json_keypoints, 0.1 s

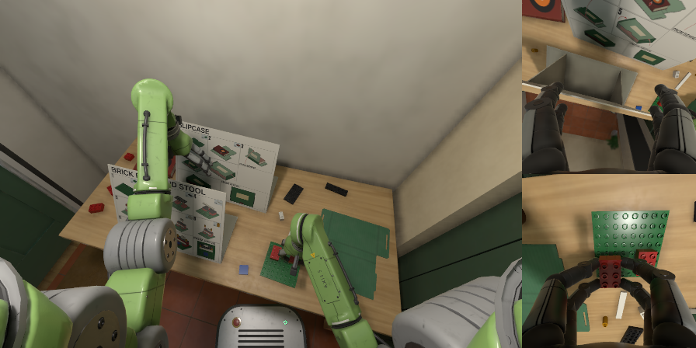R 318 -119 60, 1 0 -100, 31 95 0, 25, tips 18 -18 146, 18 23 146, -18 22 146, -18 -19 146. L 518 234 303, 0 0 -100, -1 -100 0, 126, tips 18 74 147, 18 -74 147, -18 -74 147, -18 74 147. Base. Head 0 55. Camera 103 0 863, 57 0 -82, 0 -100 0
{"right": {"points": [317.3, -118.4, 179.9, 310.9, -140.2, 59.9, 325.0, -97.5, 59.8], "thumb": [18.3, -18.4, 145.7], "index": [18.4, 22.6, 145.6], "middle": [-18.4, 21.9, 145.9], "ring": [-18.4, -19.0, 146.0]}, "left": {"points": [518.4, 234.7, 422.5, 517.5, 161.4, 302.7, 518.5, 307.5, 302.4], "thumb": [18.4, 74.0, 146.6], "index": [18.4, -74.1, 146.5], "middle": [-18.4, -74.1, 146.5], "ring": [-18.4, 74.1, 146.5]}, "base": [0.0, 0.0, 0.000], "head": [0.000, 0.961]}

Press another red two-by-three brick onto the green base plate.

{"right": {"points": [317.0, -118.2, 174.7, 312.8, -132.0, 54.6, 322.3, -103.4, 54.8], "thumb": [18.3, 6.9, 133.5], "index": [18.4, -14.7, 126.7], "middle": [-18.4, -15.2, 126.2], "ring": [-18.4, 16.9, 126.0]}, "left": {"points": [518.4, 234.6, 422.5, 517.6, 161.4, 302.6, 518.6, 307.5, 302.4]}, "head": [0.002, 0.960]}
